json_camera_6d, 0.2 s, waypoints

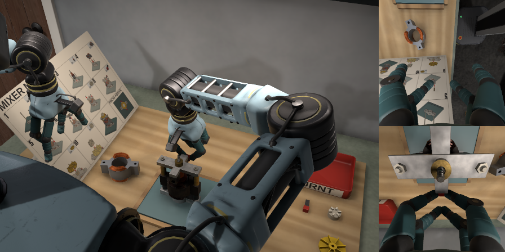R 3 60 936, 10 63 77, -92 -24 32, 8, tips 18 -13 130, 19 11 130, -19 4 131, -19 -6 130. L -306 26 870, 2 77 63, -39 59 -71, 112, tips 19 64 132, 19 -71 129, -19 -24 131, -19 24 131. Base. Camera 780, -1 -77 -64
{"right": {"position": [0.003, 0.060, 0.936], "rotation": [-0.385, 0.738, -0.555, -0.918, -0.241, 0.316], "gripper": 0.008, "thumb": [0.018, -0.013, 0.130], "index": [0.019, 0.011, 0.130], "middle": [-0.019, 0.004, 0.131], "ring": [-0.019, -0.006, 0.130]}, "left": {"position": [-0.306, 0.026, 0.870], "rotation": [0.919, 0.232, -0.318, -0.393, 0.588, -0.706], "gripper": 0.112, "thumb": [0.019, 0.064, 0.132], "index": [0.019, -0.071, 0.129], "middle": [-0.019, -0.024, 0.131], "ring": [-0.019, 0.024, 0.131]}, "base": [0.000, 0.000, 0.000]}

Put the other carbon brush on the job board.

{"right": {"position": [0.011, 0.048, 0.951], "rotation": [-0.386, 0.736, -0.556, -0.918, -0.244, 0.314], "gripper": 0.000, "thumb": [0.018, 0.005, 0.121], "index": [0.019, -0.018, 0.113], "middle": [-0.019, -0.024, 0.111], "ring": [-0.019, 0.021, 0.112]}, "left": {"position": [-0.306, 0.026, 0.870], "rotation": [0.919, 0.233, -0.318, -0.393, 0.588, -0.707], "gripper": 0.112, "thumb": [0.019, 0.064, 0.131], "index": [0.019, -0.071, 0.129], "middle": [-0.019, -0.024, 0.132], "ring": [-0.019, 0.024, 0.131]}, "base": [0.000, 0.000, 0.000]}
